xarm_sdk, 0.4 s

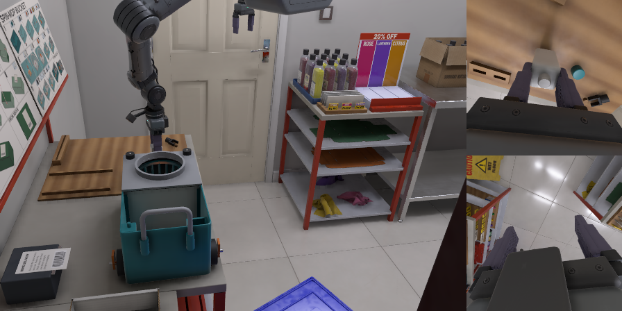R 502 -329 389, 0 0 -100, 0 -100 0, 94. L 237 404 98, 0 0 -100, 91 -40 0, 39. Base. Camera -875 1177 795, 60 -64 -48, -72 -70 4
right.set_servo_cartesian([501.8, -329.0, 388.8, 180.0, 0.0, -0.1])
right.set_gripper_position(850)
left.set_servo_cartesian([237.1, 403.7, 97.9, 179.8, -0.1, 66.2])
left.set_gripper_position(354)
base.move(0.0, 0.0, 0.0)

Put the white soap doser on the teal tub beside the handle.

right.set_servo_cartesian([501.6, -328.8, 388.6, 180.0, 0.0, -0.1])
left.set_servo_cartesian([181.2, 429.4, 162.9, 179.9, 0.4, 54.9])
left.set_gripper_position(309)
